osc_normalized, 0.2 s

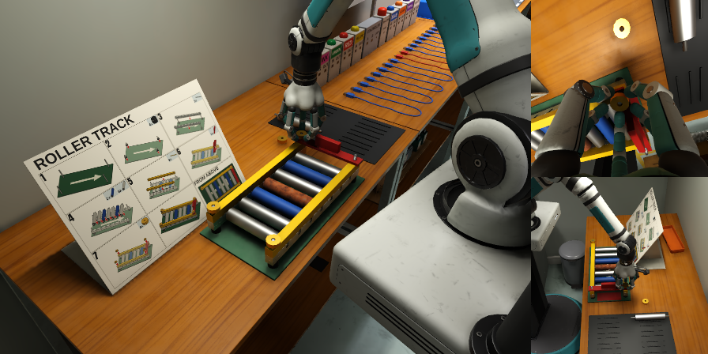R 584 -159 90, 0 0 -100, -91 -42 0, 34, tips 0 -26 146, 24 -8 146, 15 20 147, -14 19 146, -25 -8 147. Base. Camera -41 501 662, 60 -50 -63, -65 -76 -1

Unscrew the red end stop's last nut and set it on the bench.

[0.000, -0.002, -0.012, 0.002, 0.004, -0.522, 0.64, 0.000, 0.012, 0.000, -0.015, 0.005, 0.000, -0.006, -0.009, 0.000, 0.000, 0.000, 0.000, 0.019, 0.001, 0.000, 0.000, 0.000, 0.000]
